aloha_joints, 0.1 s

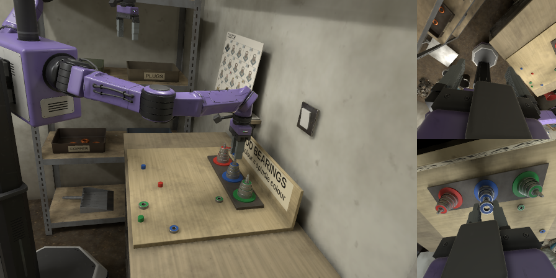R joints 74 79 104 70 -59 -105 59, 474 -611 990, 0 0 -100, -58 -81 0, 30. L joints 150 7 48 69 12 -115 79, 492 50 1316, 0 0 -100, 0 -100 0, 94. Torso joints 819. Base. Camera -412 -1122 1481, 74 54 -40, 62 -78 11
[2.620, 0.114, 0.841, 1.205, 0.212, -2.007, 1.376, 1.00, 1.284, 1.385, 1.814, 1.225, -1.029, -1.839, 1.038, 0.32, 0.819, 0.000, 0.000, 0.000]

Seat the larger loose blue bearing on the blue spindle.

[2.621, 0.115, 0.841, 1.206, 0.211, -2.007, 1.376, 1.00, 1.262, 1.379, 1.795, 1.216, -1.047, -1.783, 1.009, 0.22, 0.819, 0.000, 0.000, 0.000]
